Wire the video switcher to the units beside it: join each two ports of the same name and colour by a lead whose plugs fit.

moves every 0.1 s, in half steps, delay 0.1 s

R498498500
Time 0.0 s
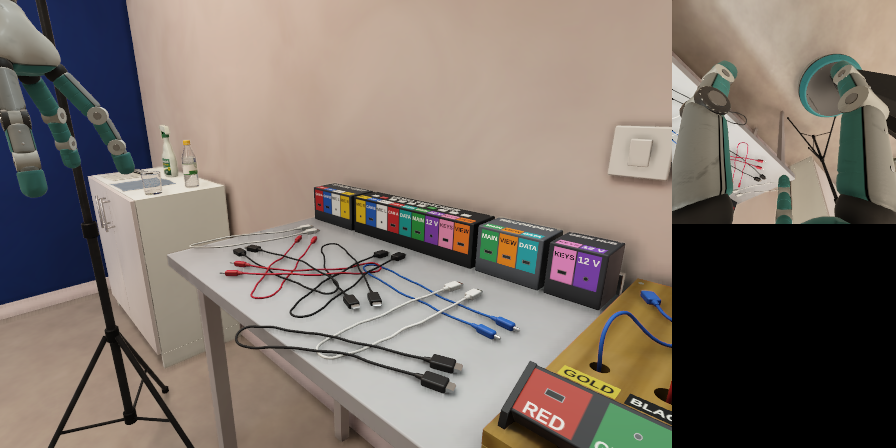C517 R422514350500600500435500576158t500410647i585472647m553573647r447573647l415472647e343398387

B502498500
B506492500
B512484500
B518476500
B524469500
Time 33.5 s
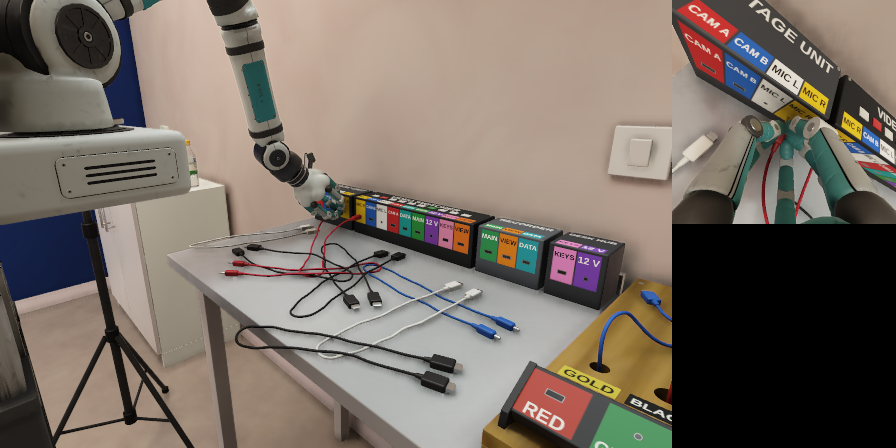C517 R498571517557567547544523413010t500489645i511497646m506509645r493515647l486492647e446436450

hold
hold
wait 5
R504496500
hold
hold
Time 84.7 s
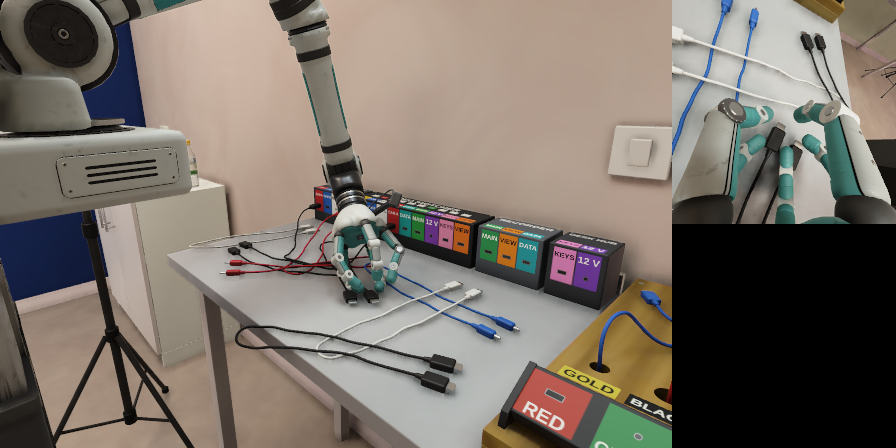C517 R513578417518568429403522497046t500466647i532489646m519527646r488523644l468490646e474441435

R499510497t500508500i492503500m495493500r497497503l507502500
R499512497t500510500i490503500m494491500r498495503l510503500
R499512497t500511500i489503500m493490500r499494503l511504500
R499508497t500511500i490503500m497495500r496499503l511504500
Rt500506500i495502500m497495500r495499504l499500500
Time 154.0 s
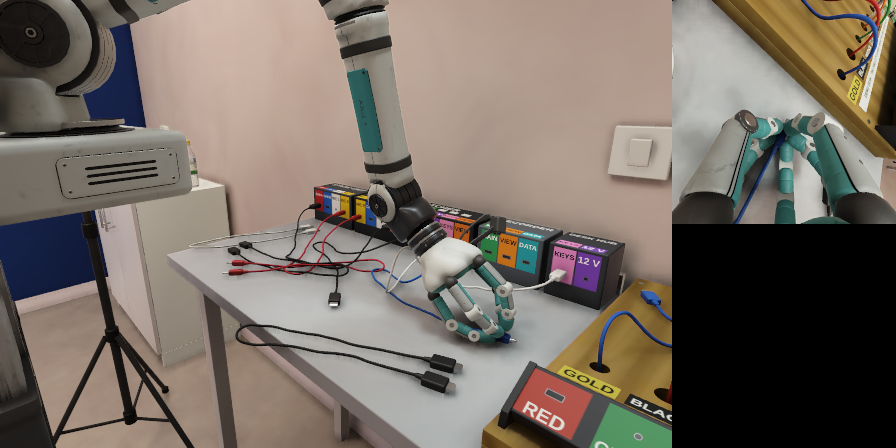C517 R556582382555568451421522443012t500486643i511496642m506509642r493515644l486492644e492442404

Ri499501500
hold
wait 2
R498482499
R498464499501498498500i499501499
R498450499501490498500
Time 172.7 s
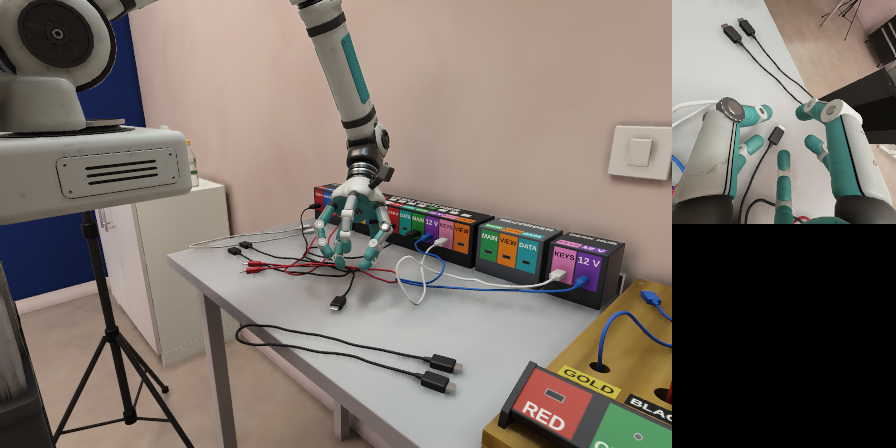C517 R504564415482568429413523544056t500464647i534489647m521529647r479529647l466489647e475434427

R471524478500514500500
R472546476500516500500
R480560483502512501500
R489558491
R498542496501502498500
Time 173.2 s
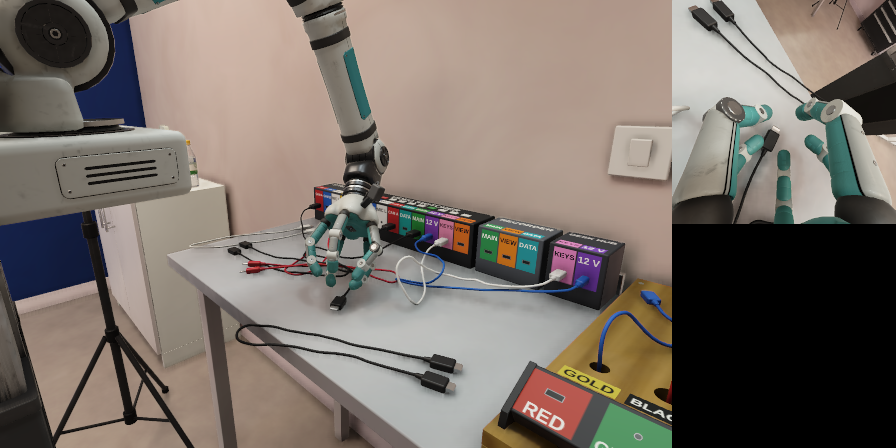C517 R498573411474568431418522553056t500464647i534489647m521529647r479529647l466489647e478439427

R499522497
R498508499t500502500i498501500m499499500r502498500l503500500
R500504500t500505500i495502500m497496500r503496500l505502500
R502504501t500509500i492503500m495493500r504494500l508503500
R501504503t500510500i490503500m494491500r505492500l509504500
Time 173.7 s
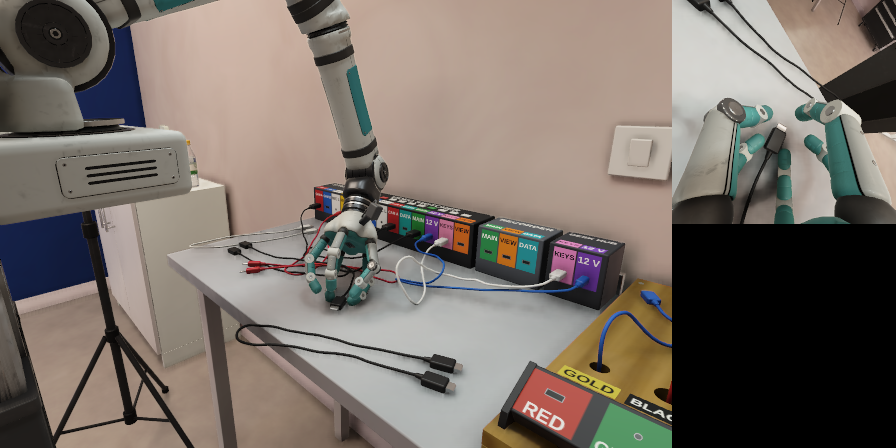C517 R498580411474568432419523553049t500467647i531490647m519527647r482526646l470490647e480444429

R501504503t500511500i489503500m493491500r506491500l511504500
R501504503t500511500i488504500m493490500r498500500l499501500
R502504501t500501499i497501498m499498498r500496498l503503498
Rt500501497i496501496m498497496r502493496l506505495
Rt500501497i496501495m497497495r503491496l509506495
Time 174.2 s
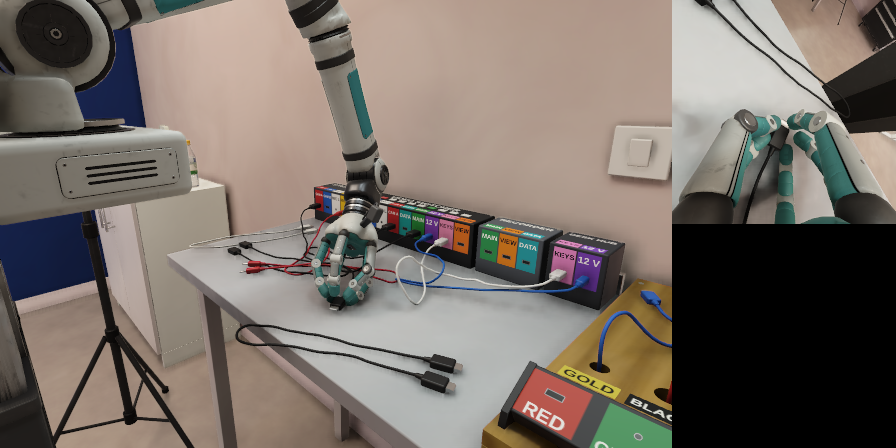C517 R498581412474568432419523553028t500480646i518494646m512516646r488522646l478490646e481445429

Rm497497497
hold
Rm500499500
Rr500492497
R498498499
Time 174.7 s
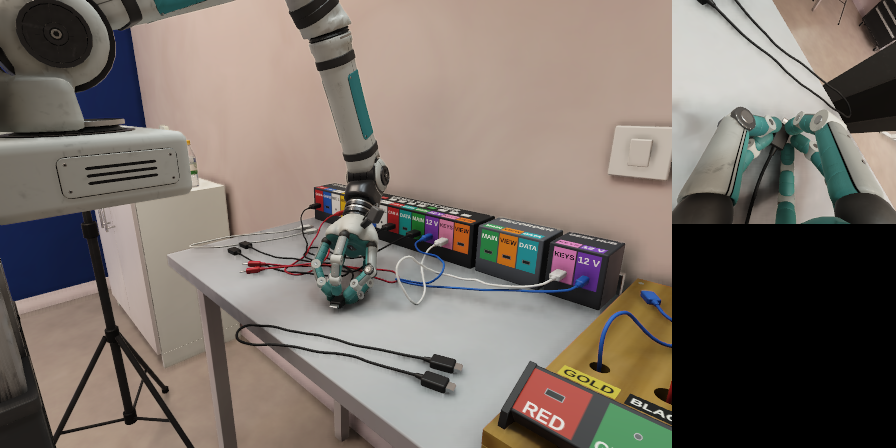C517 R499581412474568432419523553022t500482644i515495642m509513642r491521645l482490644e481446429

hold
R499492497
R499476497
R499460497500496500500
R498452499500488500500
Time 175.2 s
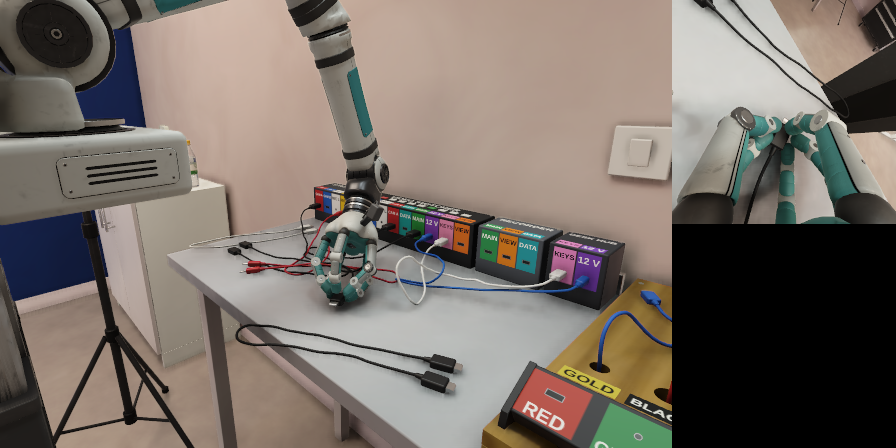C517 R499578412475568432418523553022t500482644i515495642m510513642r491521644l482489644e479442428

R498450499500478500500
R498454499500470500500
R501460498500464500500
R506464501500462500500
R512468503499462502500
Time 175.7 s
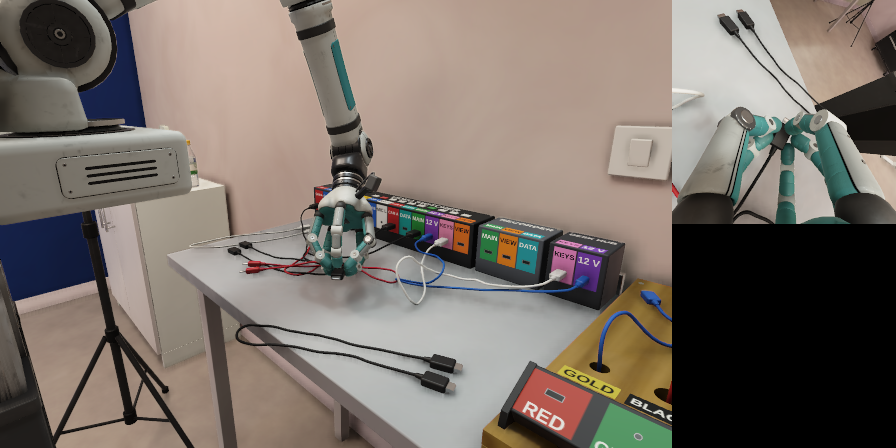C517 R499566412492569428408523531022t500482644i515495642m510513642r491521644l482489644e470430429

R520472502500464500500
R524478503500464500500
R528484503500462500500
R533492504500462500500
R533496504500462500500
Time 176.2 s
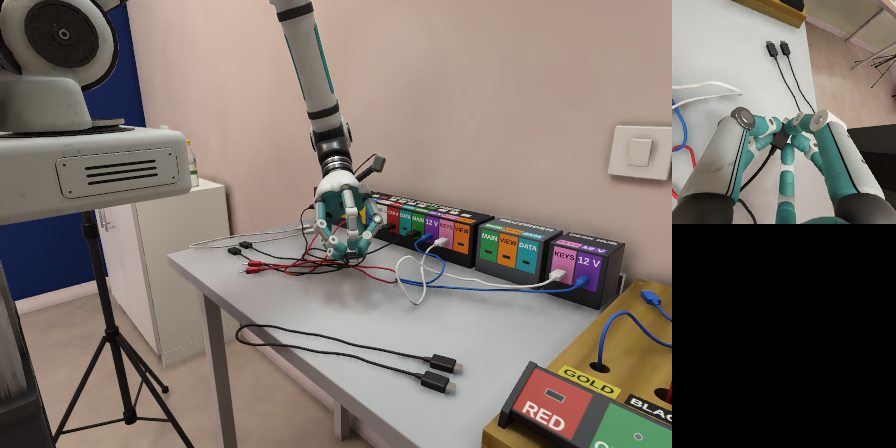C517 R506561414517568429403522498022t500482644i515495642m510513642r491521644l482489644e465425428

R533498504500462500500
R533498504501462498500
R533498504501464498500
R533498504500464500500
R533498504500462500500
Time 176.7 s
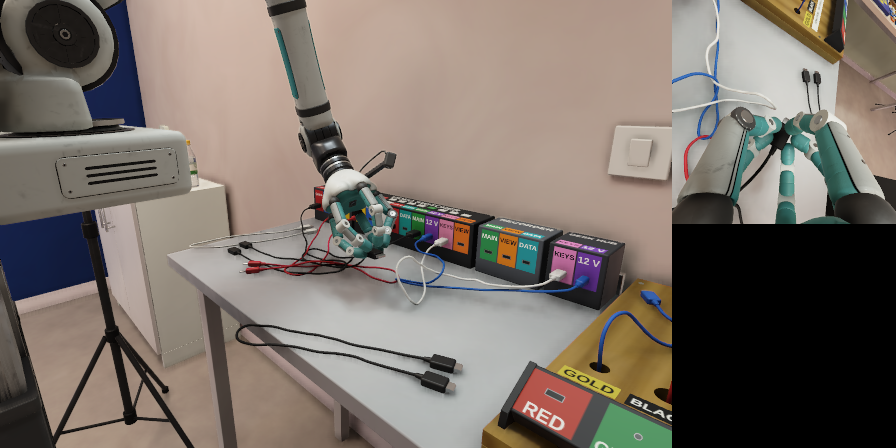C517 R516561416540568439409523466022t500482644i515495642m510513642r491521644l482489644e464423427

R532500501501462498500
R532500501501462498500
R533498504500462500500
R533498504500462500500
R536498503500462500500
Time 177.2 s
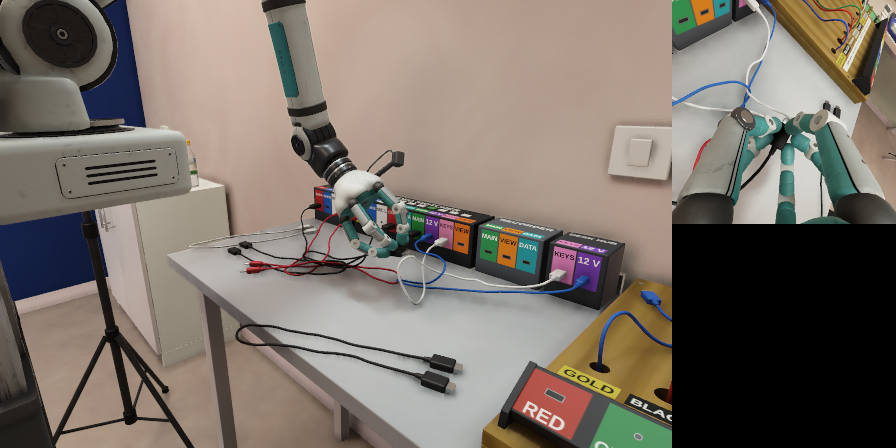C517 R525561418559568456426522436022t500482644i515495642m510513642r491521644l482489644e465421423

R534498502500462500500
R534498502501464498500
R534498502503462499500
R536498503502462501500
R534498502500462500500
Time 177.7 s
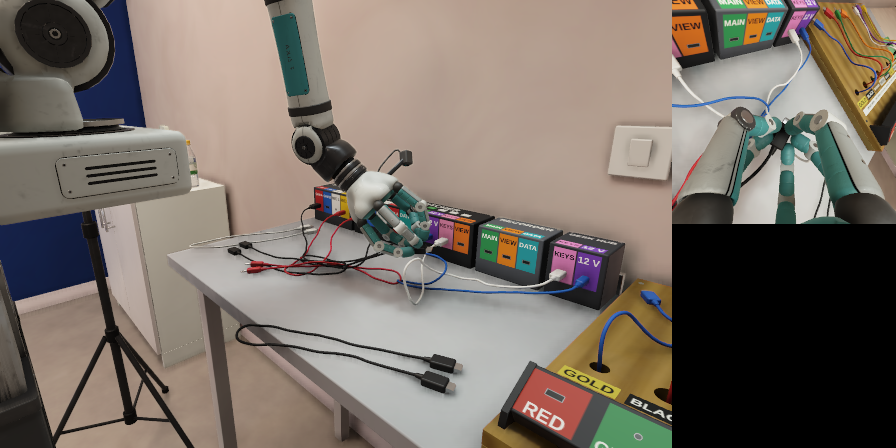C517 R534561419569568476449523417022t500482644i515495642m510513642r491521644l482489644e468420418

R536498503501462498500
R536498503501462498500
R536498503500462500500
R535498505500462500500
R535500505500462500500
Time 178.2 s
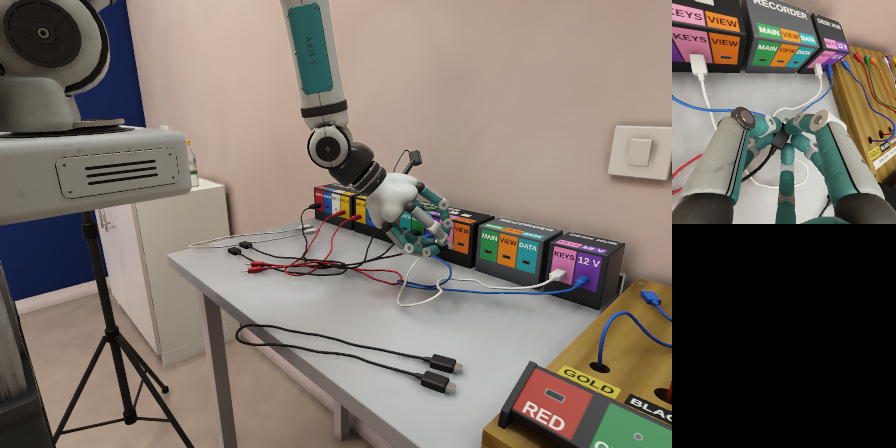C517 R545561422573568503483522404022t500482644i515495642m510513642r491521644l482489644e474420407

R534502506502462501500
R534504506502462501500
R533508508501462498500
R530510511501462498500
R529512513500460500500
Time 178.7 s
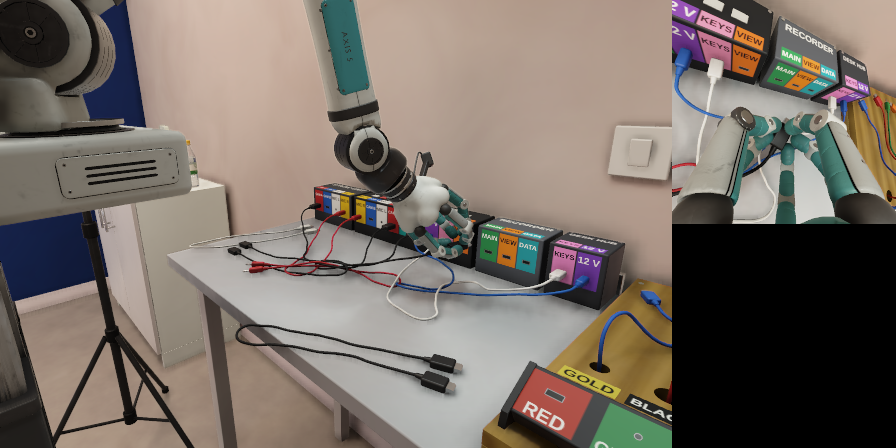C517 R554562424568568528517523404022t500482644i515495642m510513642r491520644l482489644e481424398

R527514514500460500500
R527518517500466500500
R531526521502474501500
R534530525500482500500
R528528524
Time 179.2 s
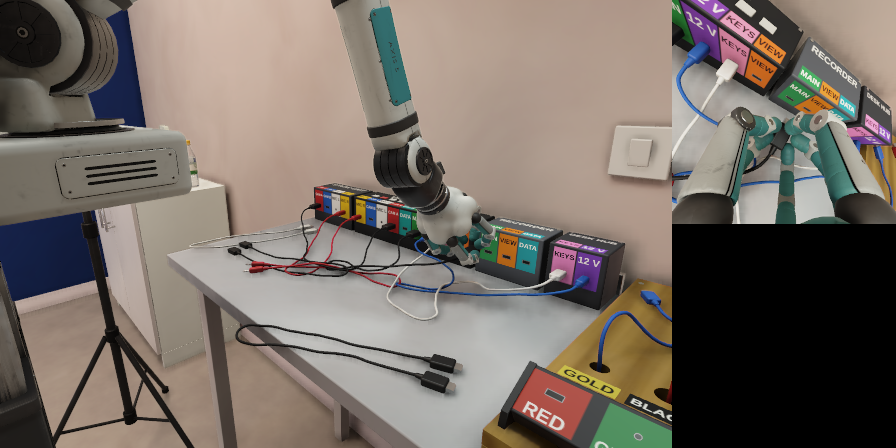C517 R562568430556568546544523413022t500482644i515495642m510513642r491520644l483489644e489432394

R518518520
R508506510
hold
hold
R498498499
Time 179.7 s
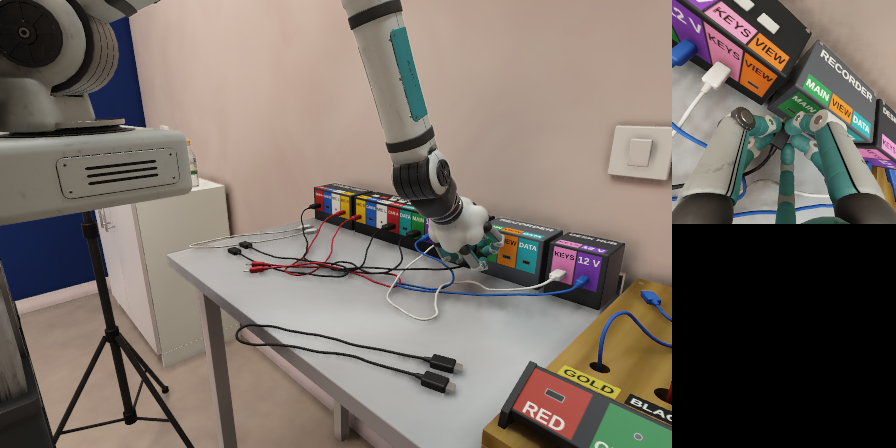C517 R566572433556568547545522414022t500482644i515495642m510513642r491520644l483489644e490435395

hold
hold
R497498501
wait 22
R499496502
R501496503
hold
hold
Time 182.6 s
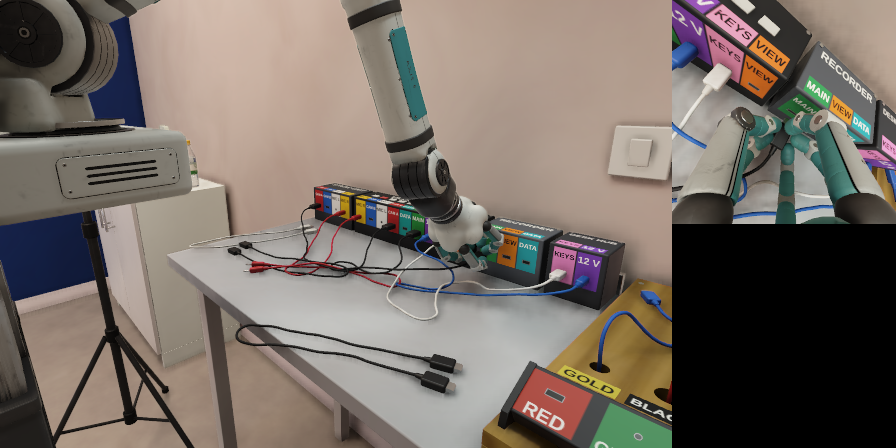C517 R566572434556568547545522414022t500482644i515495642m510513642r491520644l483489644e490435396

hold
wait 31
R506498506497496501500
R513498510493494503500
R513498510495496501500
R508498507
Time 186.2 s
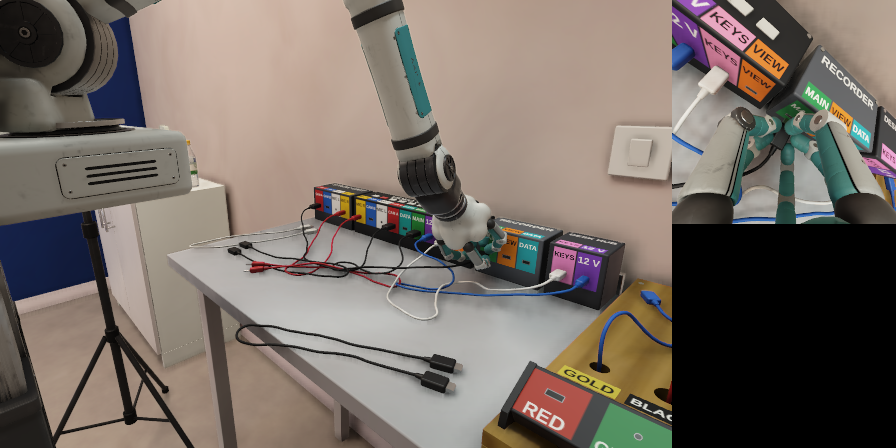C517 R568572436554570546548520414022t500482644i515495642m510513642r491520644l483489644e490436397

R504498505
R502496504
R504498505
R507500504
hold
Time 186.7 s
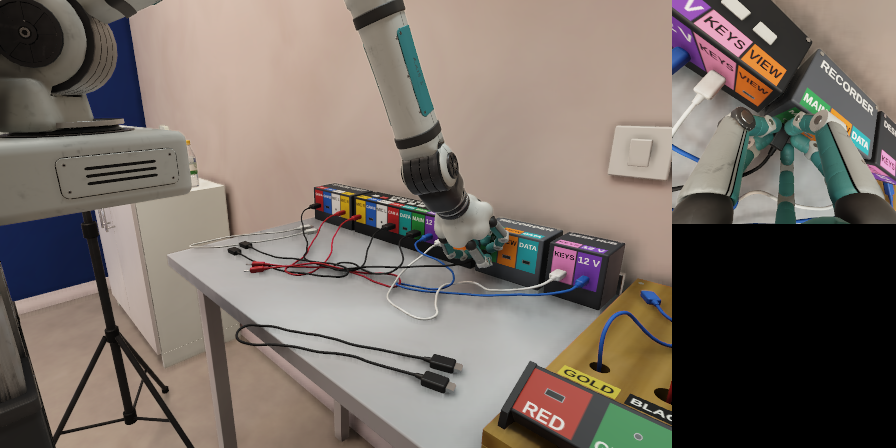C517 R569572437554571546547520414022t500482644i514495642m510513642r490520644l482489644e490436397

hold
hold
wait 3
R504496500t500502499i498501499m498498498r503490496l507508496
Rt500509495i489504494m492490493r508482490l516511490
R507498500t500514491i483506488m488484487r513476484l523514483
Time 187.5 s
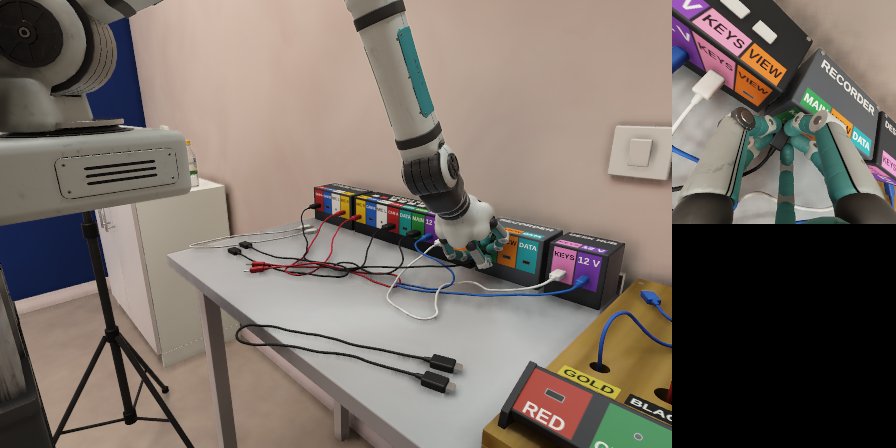C517 R569572437554571546547520414022t500482644i513495641m509513642r490520644l482489644e491437397

R506498501r511477484
R509496505t500505496i492503494m495492494r507481488l516514488
R513496510t500499501i501501500m499499500r502488495l508512495
R516498512t500492504i509498505m503506505r497495500l500509500
R520498514t500488505i515497507m507511507r493500502l494506502
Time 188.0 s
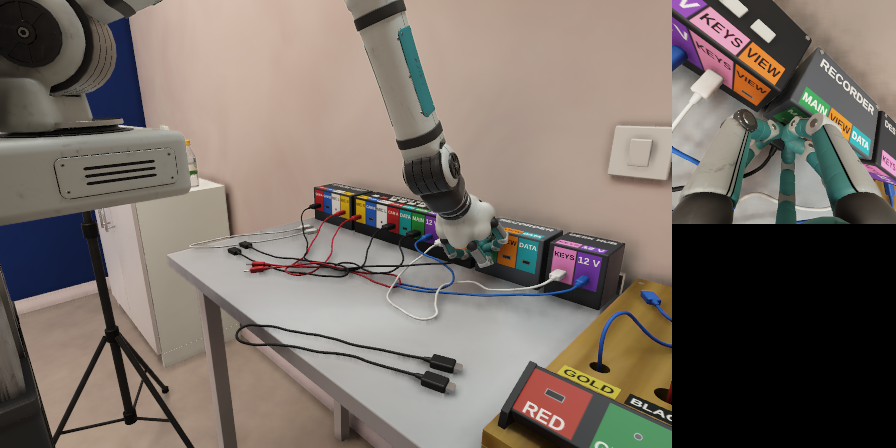C517 R569572437554571546547520414012t500487641i508496638m505508638r494518643l486488643e491437398

R520498514t500491504
R521498515t500503498i503500501m499498498r503489495l509509495
Rt500515492i495503495m489484488r511479487l522512486
R518500513t500518490i491504494m486480484r515475483l527514482
Rt500512493i493503495m491486489r512477484l524514483
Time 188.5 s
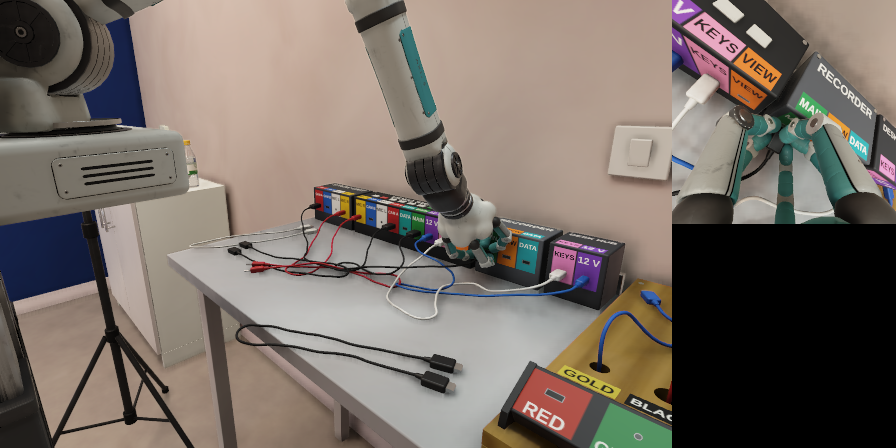C517 R570572438554571546547520414013t500486640i504498635m505509639r492518643l484488643e491438398

Rt500503498i502501502m496494496r506484491l514513491
Rt500497502i510498507m500501501r500491497l506510497
Rt500491504i518496510m505508505r494499501l497507501
Rt500491505i520495511m506510506r493500502l495506502
Rt500498501i513497507m500502501r499493498l504508498
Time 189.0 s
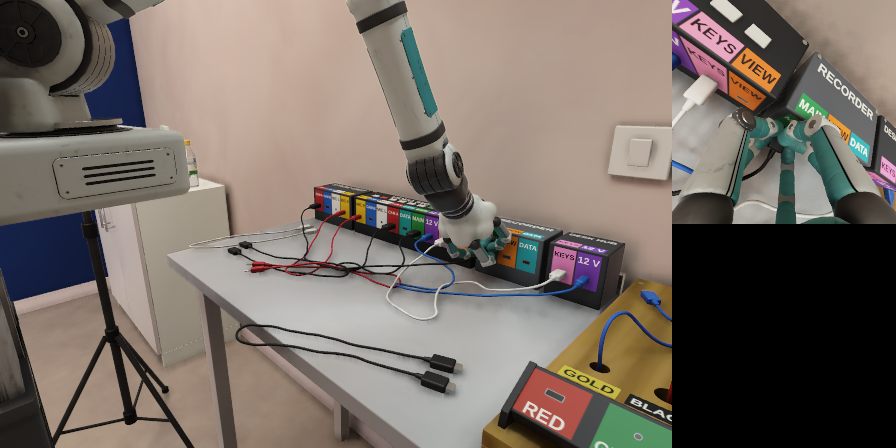C517 R571572438554571546547520414021t500482643i503498635m508512642r491519644l482488644e491438398

R516498512t500509495i503500502m492489492r508483491l517512490
R520496514t500515491i496502496m486480484r513476484l524515483
R521496515m489484487
R518498516t500508495i499501499m491487489
Ri499500501m492487490r509480486
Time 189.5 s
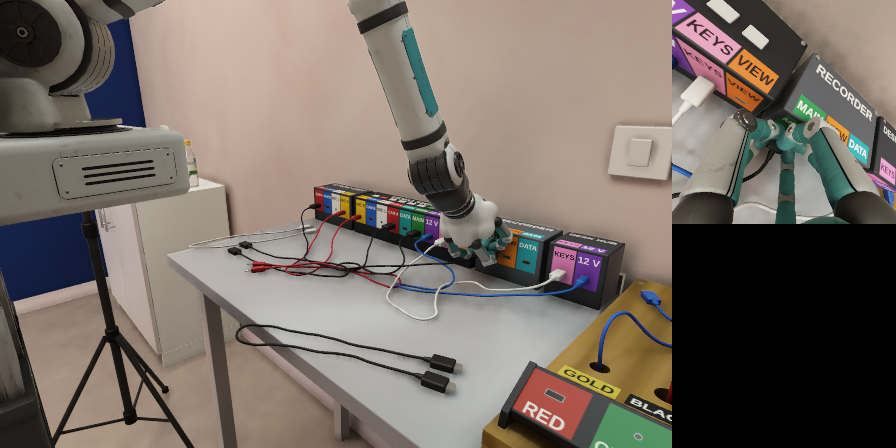C517 R571572438553571546547520414012t500488639i500500631m506510639r494517642l484487643e491438398

hold
hold
R517496518
R521496520t500506497m493488492r509482488l520512487
R518498516t500503498m497495496r504491495l509507495
R509498508t500499500m501500500r500500501l500501500
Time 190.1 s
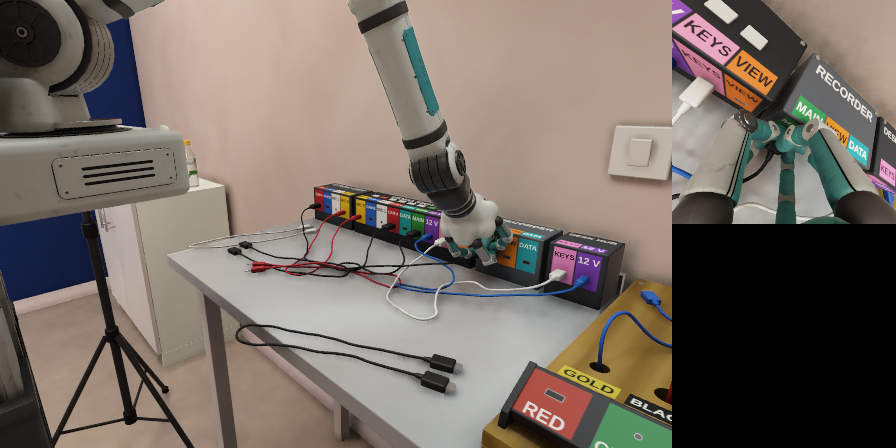C517 R572572438553571546547520414011t500489639i498501631m506510639r494517642l485487643e491438398

R502496504t500498500i502499501r500501500l499500500
R497492498i503499501m501501500r499501500
R493486496t500498501i504498502m501501500l499501500
R492478493t500492505i514495511m506508506r491502504l494504503
R491468495t500491507i522492516m506507507l492506503
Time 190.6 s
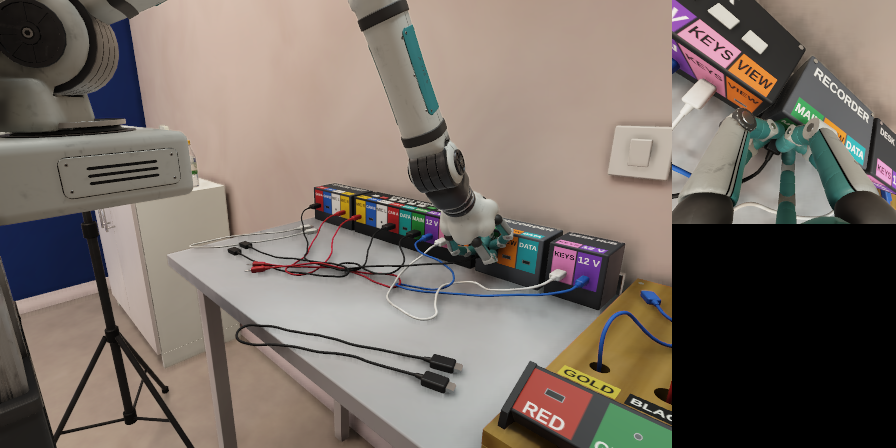C517 R571570438554570546548520414018t500486641i500500633m508512641r491520644l482487644e490436398

R492460498t500492505i516495512m504504504r496497501l498507501
R481456507502502501500t500504499i502499503m495492496r506489494l511508495
R462456521503502499500t500513493i489504493m489484489r513482488l520508489
R438468533503502499500t500511494i489504493m491487491r510487491l516505491
R422484540503502499500t500493504i512496506m506508506r495507506l492497506
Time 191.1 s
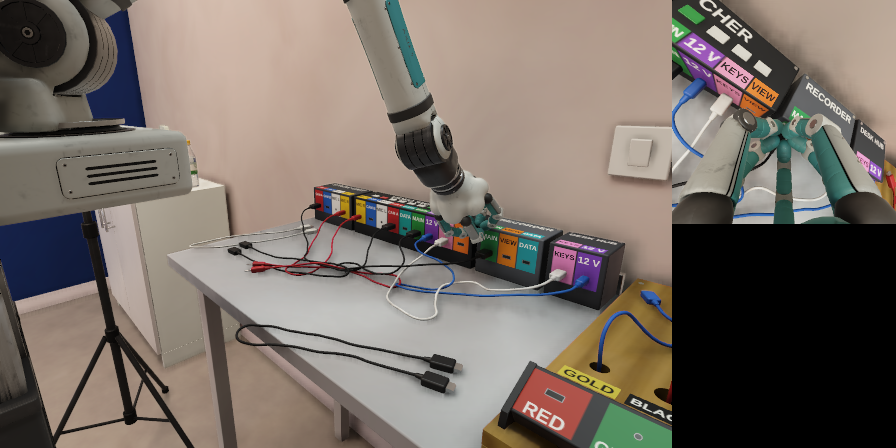C517 R563560441555569547546521414007t500487641i507497640m506509640r494509639l491497639e483426399

R421496539503500499500t500491505i514496507m507509506r493509507
R430498535503500499500t500493504l490497506
R447498526503502499500
R461500518m501501501r499501501
R476500509
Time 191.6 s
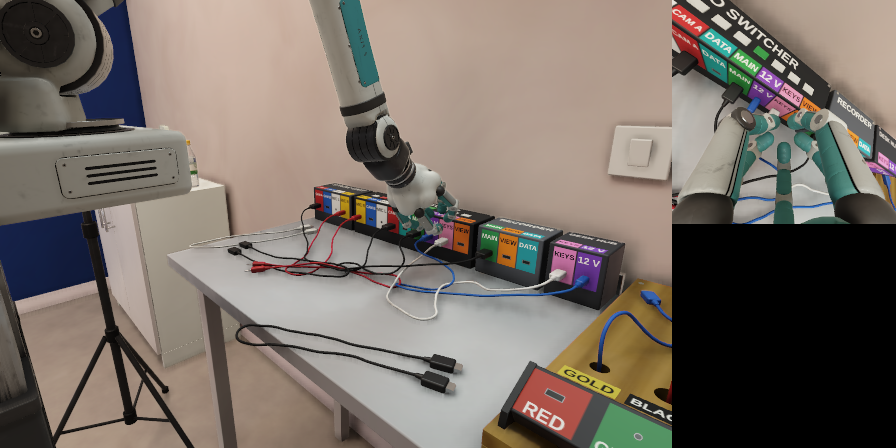C517 R547559450556568547545523414027t500478646i520493646m513517646r487517646l480493646e477422406

hold
R498498499
hold
hold
R502506501
R508516507
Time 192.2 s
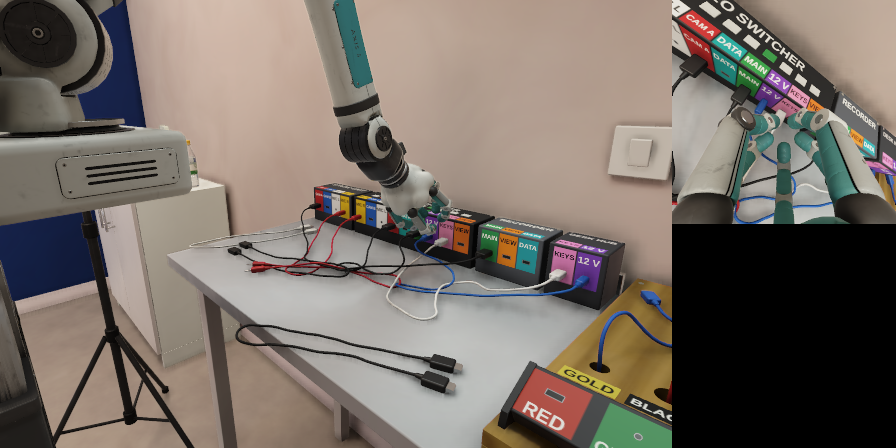C517 R546560451556568547545523414028t500478646i520493647m513517647r487518647l480493646e477422406

R511524509
R511528509
R509528508
R508528507
R505528503
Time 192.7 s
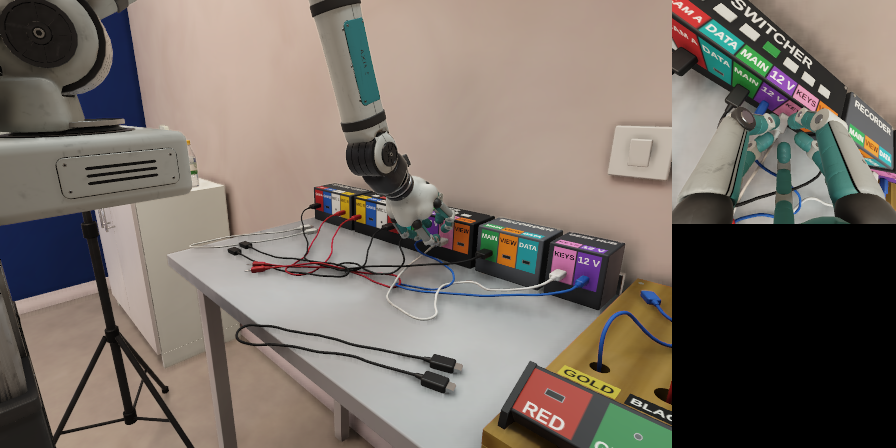C517 R549567453556568547545523414027t500478646i520493647m513517647r487518647l480493646e482429409

R502524501i500501500m499499500
R502516501t500501500i499501500r501499500l501501500
R503508502500498500500t500503499i495502498m497496498r503496498l504502498
R503502502t500502500i498500500m499498500r501499500l501501500
R505498503i498500499m499498499r501499499l501500499
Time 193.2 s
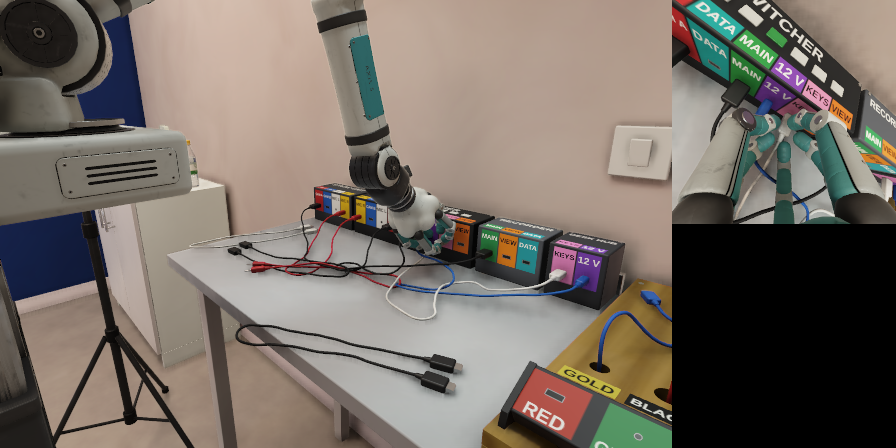C517 R550572454555568548546523414022t500480646i518494646m511515646r489516646l482494645e484433410

R507494504t500503499i495501498m497495498r503495498l505502498
R509492508t500507497i490503495m494492495r506491495l509503496
R511488509
R516486512t500502499i497501499m498498499r504495498l505502499
R516486512t500495502i508498504m505506504r500501501l497499502
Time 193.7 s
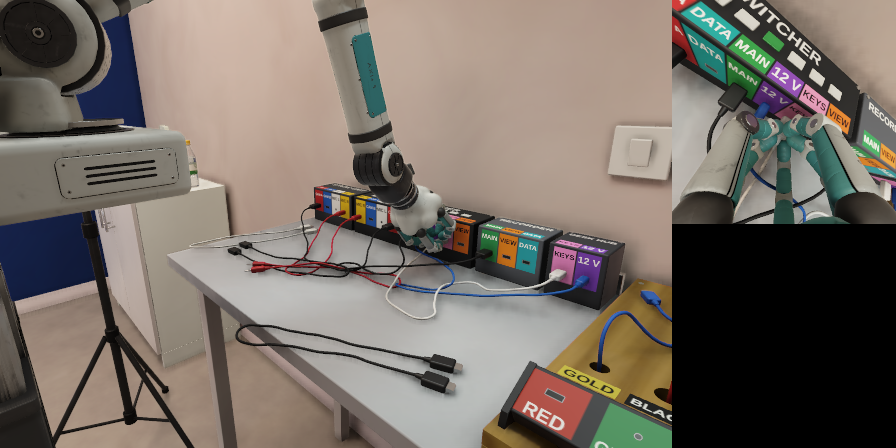C517 R551571455554569547546523414013t500486644i510496642m506509643r489515646l484495645e483432410

R516490512t500495503i507498504m505506504r501500501
hold
Rr505498499l503497500
Rt500499500i502500501m501502501l503497500
R504502505t500496500i505499500m503504500r505500498l501496500
R497508498l501495500
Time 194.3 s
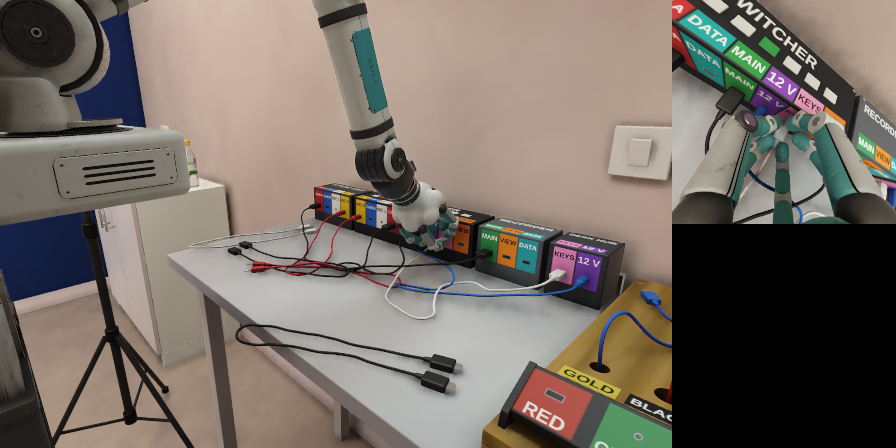C517 R552570455554569547546523414025t500481647i518494647m511515647r485517648l479495647e483432410

R489504491i503499500r505501498l500496499
R482492484l499499499
R477470479r500501500l498501500
R477450479r498500500
R482448484r497500501l499501500
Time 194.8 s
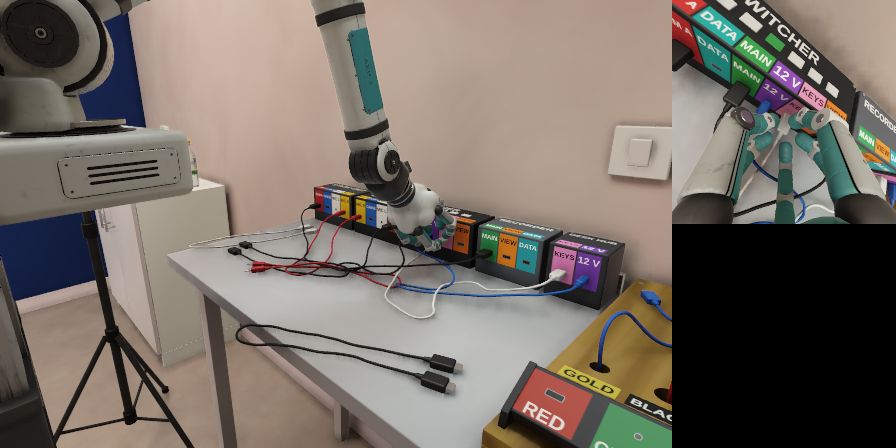C517 R548567453555568548546523414029t500477647i521493646m513519646r489518646l479492646e480427408

R486460489l500501500
R492476493
hold
hold
R494498480500510500500i501500500r500501500l499500500
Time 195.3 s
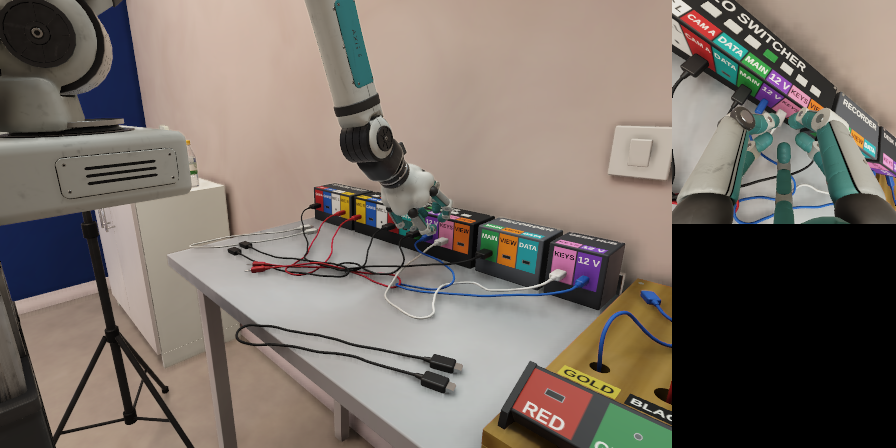C517 R546559451555568548546523414029t500477647i521493646m513519646r487518647l479493647e477422406

R488498458500518500500t500496500i504499500m502503500r498504500l496499500
R483496439500526500500t500493500i507498500m504506500r496506500l493498500
R482498429500532500500t500490500i510497500m506508500r494508500l490497500
R481498423500536500500t500490500i510497500m506508500r494508500l490497500
R482498421500536500500l493498500
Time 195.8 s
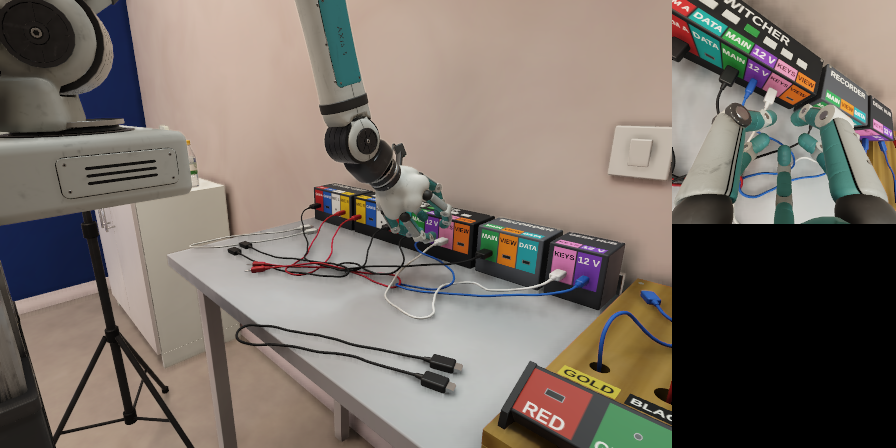C517 R543559437564568535527523407045t500469647i529491646m518524646r483524647l471491646e474419403

R482498421498536499500t500497500
R480500420498538499500
R480498420500538500500
R482498421500536500500
R482498421500536500500
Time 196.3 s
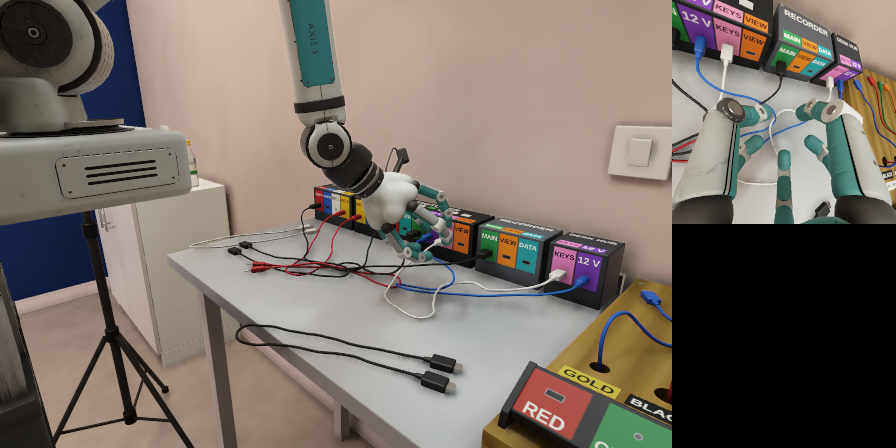C517 R538559415572568512495523403055t500464647i534489646m521529646r479529647l466489647e473416400

R482498421498536499500
R483498420498538499500
R482500421500538500500
R482500421500536500500
R482502421500536500500
